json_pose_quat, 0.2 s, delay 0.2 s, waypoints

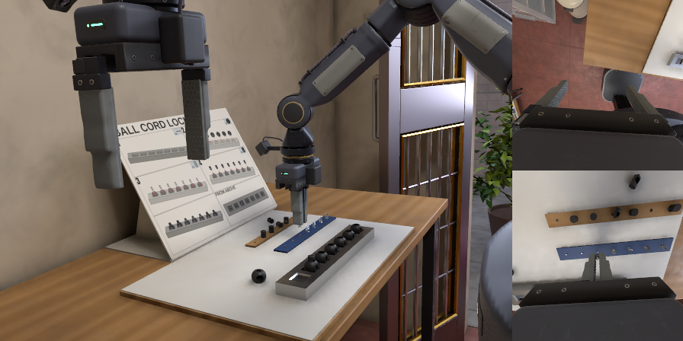R 539 -254 56, 0 0 -100, -9 -100 0, 6. L 418 341 297, 0 0 -100, 0 -100 0, 110. Camera 151 675 369, 45 -87 -20, -89 -45 -5
{"right": {"position": [0.539, -0.254, 0.056], "rotation": [0.000, 0.999, -0.044, -0.001], "gripper": 0.006}, "left": {"position": [0.418, 0.341, 0.297], "rotation": [0.000, -1.000, 0.000, 0.001], "gripper": 0.110}}

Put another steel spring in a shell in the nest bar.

{"right": {"position": [0.533, -0.118, 0.073], "rotation": [-0.031, 0.950, -0.294, -0.103], "gripper": 0.004}, "left": {"position": [0.417, 0.342, 0.298], "rotation": [0.000, -1.000, 0.000, 0.000]}}
